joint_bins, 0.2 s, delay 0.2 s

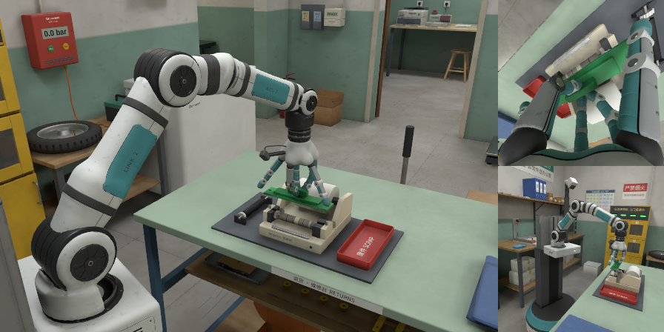R joints -5 34 79 0 67 -13, 676 58 163, 0 0 -100, 95 31 0, 10, tips 0 -11 145, 100 -32 140, 7 12 146, -7 12 146, -100 -32 140. Torso joints 596. Camera -114 -732 711, 57 72 -39, 78 -62 -2

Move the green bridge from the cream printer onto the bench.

128 128 128 128 128 128 53 128 128 128 128 128 128 128 128 128 128 128 128 128 128 128 128
